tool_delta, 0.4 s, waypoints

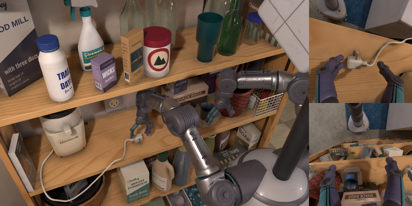R 245 743 752, 0 100 0, -92 0 -39, 83, tips 0 -50 96, 8 49 97, -8 49 97. L -56 865 780, -17 97 -19, -83 -24 -50, 59, tips 0 36 97, 8 -35 97, -8 -34 97. Camera 927, 0 67 75, 100 0 0

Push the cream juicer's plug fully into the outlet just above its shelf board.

R500500500 L476490500498500517501t500500500i500500500m500500500
